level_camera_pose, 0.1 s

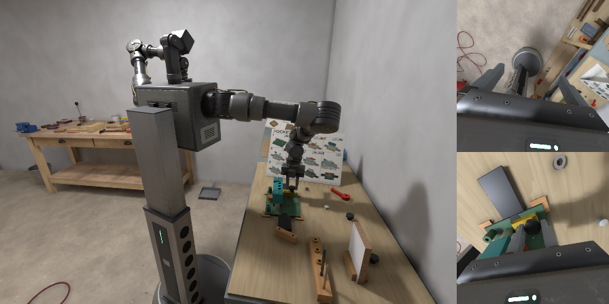R 297 617 1009, 0 100 0, 92 0 -38, 32. L -286 203 1451, 0 100 0, 100 0 1, 110. Base. Camera 691, -2 37 93, 100 5 0
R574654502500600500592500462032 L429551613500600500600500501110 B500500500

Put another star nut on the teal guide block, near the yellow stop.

R574654502500600500557500418022
